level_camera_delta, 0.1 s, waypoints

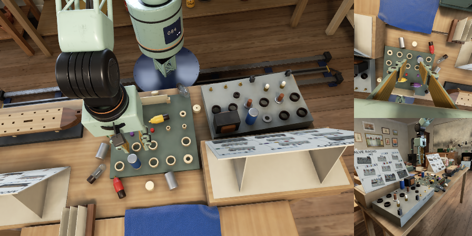R -177 661 269, 1 100 1, -99 1 -12, 48. Base. Camera 880, -7 88 47, 100 8 0

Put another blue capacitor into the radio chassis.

R460576497499474501500 B500500501
